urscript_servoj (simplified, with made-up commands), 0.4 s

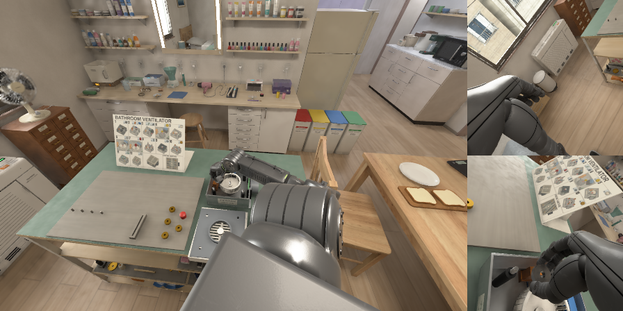R joints -23 45 21 100 43 -53 10, 398 -507 136, 0 1 -100, 96 -27 0, 21, tips 13 23 104, 20 56 105, 5 57 105, -8 36 47, -18 35 43. L joints -57 73 75 129 79 -75 23, 384 415 421, 0 0 -100, -100 0 0, 81, tips 13 10 103, 18 -89 104, 3 -90 105, -11 -90 102, -24 -88 86. Torso joints 880. Base. Head -62 42. Camera 90 -74 757, 34 -66 -67, -89 -46 0
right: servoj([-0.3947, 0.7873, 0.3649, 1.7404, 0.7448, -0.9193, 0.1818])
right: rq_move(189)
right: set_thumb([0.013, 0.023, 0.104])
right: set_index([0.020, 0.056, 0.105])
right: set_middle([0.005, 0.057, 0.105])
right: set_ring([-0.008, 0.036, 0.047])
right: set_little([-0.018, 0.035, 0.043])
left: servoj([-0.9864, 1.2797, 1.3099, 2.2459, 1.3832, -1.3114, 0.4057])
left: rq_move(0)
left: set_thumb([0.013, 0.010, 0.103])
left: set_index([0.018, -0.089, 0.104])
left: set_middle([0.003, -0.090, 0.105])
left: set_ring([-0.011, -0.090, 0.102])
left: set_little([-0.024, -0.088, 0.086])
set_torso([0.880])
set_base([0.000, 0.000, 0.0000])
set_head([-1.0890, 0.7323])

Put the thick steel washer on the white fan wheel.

right: servoj([-0.4453, 0.7962, 0.4298, 1.5629, 0.8486, -0.7974, 0.0532])
right: rq_move(235)
right: set_thumb([0.015, 0.042, 0.098])
right: set_index([0.019, 0.048, 0.103])
right: set_middle([0.005, 0.048, 0.102])
right: set_little([-0.018, 0.034, 0.044])
left: servoj([-0.9866, 1.2803, 1.3097, 2.2456, 1.3824, -1.3115, 0.4059])
set_base([0.000, 0.000, -0.0001])
set_head([-1.0872, 0.7321])
